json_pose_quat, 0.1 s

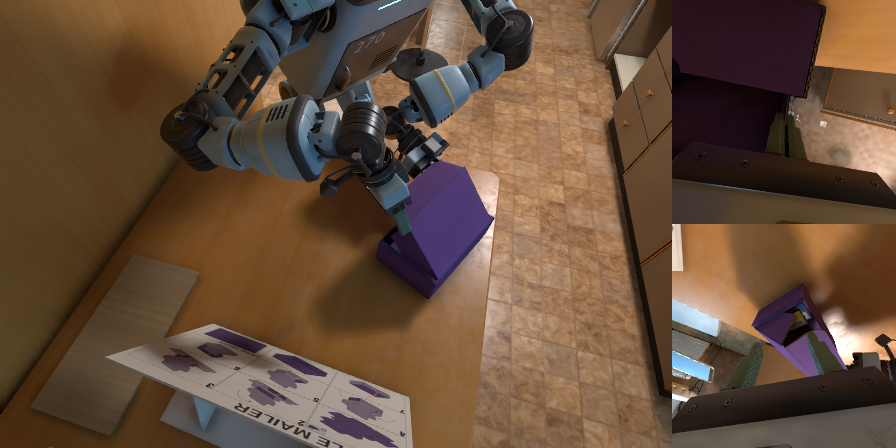R 497 -334 962, 26 25 -93, -95 26 -19, 62. L 481 -106 873, 95 11 -28, -11 99 1, 2. Base. Camera 752 -691 1544, -44 37 -82, 64 77 1
{"right": {"position": [0.497, -0.334, 0.962], "rotation": [0.180, -0.609, 0.772, 0.019], "gripper": 0.062}, "left": {"position": [0.481, -0.106, 0.873], "rotation": [0.600, -0.041, 0.798, 0.037], "gripper": 0.002}, "base": [0.000, 0.000, 0.000]}

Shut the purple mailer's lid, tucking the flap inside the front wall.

{"right": {"position": [0.499, -0.282, 0.970], "rotation": [0.078, -0.690, 0.719, 0.011], "gripper": 0.076}, "left": {"position": [0.481, -0.105, 0.870], "rotation": [0.593, -0.042, 0.804, 0.038], "gripper": 0.000}}
